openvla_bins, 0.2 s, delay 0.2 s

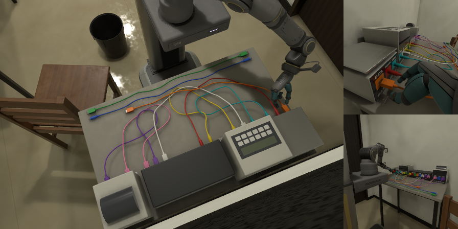R 413 -43 981, 28 84 47, -93 36 -8, 15, tips 12 20 104, 13 59 106, 5 36 62. Base. Camera 974, -5 -35 -94

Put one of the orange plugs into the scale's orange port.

128 128 128 128 128 128 13 128 129 128 128 125 128 128 128 128 128 128 128
